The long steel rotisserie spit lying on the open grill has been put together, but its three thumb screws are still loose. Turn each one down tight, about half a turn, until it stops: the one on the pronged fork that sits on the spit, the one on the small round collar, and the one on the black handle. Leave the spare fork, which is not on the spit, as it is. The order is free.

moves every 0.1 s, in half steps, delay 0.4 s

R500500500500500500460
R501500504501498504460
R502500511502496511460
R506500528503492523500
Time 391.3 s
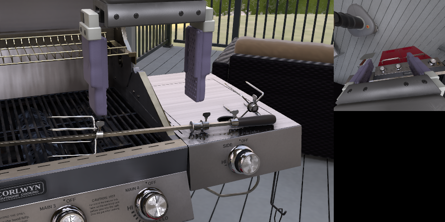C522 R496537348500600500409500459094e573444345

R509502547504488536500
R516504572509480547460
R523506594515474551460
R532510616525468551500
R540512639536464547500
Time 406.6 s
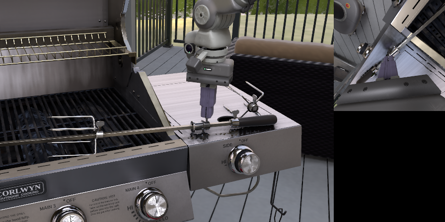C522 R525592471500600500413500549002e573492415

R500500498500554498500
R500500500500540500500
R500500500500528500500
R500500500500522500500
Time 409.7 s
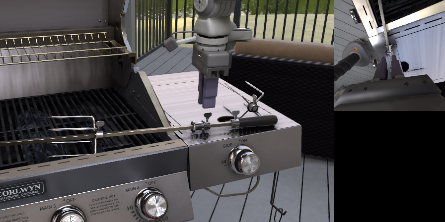C522 R523585470499600501468499595016e569487410

R408496470519366508500
R407498468521366507500
R404498469523368505500
R404498469526368504500
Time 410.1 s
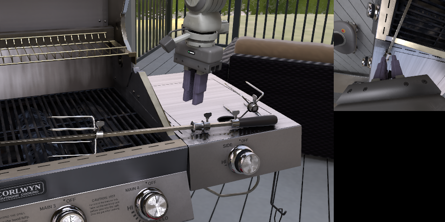C522 R512582467492600504414491551016e570486410

R404500469528368504500
R406500470530368503500
R407502468533368501500
R407502468535368500500
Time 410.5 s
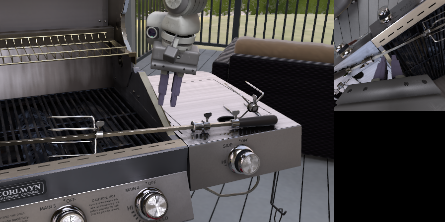C522 R497582462485599508403487478016e567490409

R409504468537370498500
R420504475539374499500
R431504478540380497500
R450502484535402498500e490526500
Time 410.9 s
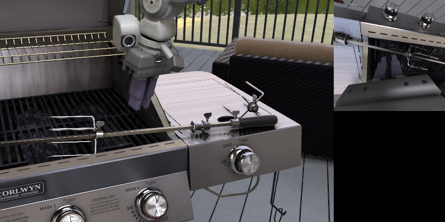C522 R482582457477597511444496418016e563496408

R466502488527428498500
R481500494516458500500
hold
R496500499502492500500
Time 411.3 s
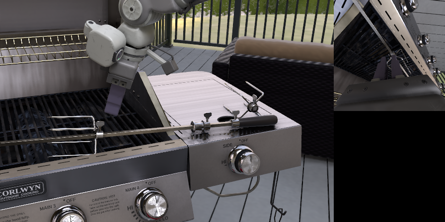C522 R471583453471595513500514401016e559501407

hold
hold
hold
R500510502
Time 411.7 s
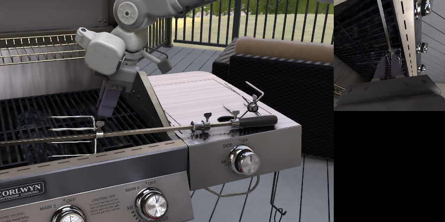C522 R468583452468594515525524406016e559504407

R497522503
R495534505
R490540506
R490536506
R491528504
